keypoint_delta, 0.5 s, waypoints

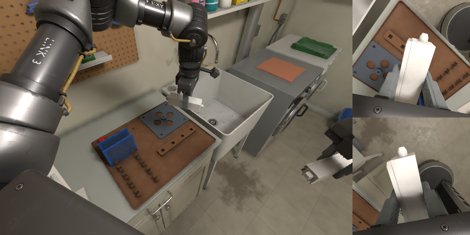R 393 384 200, 0 100 0, 30 0 -96, 35. L 44 417 490, 0 100 0, -35 0 -94, 35. Base. Head 25 46. Camera 1584, 0 72 70, 100 0 0

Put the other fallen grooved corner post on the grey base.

R500500500503500488496500511 L500500502498500513502500487 E500500
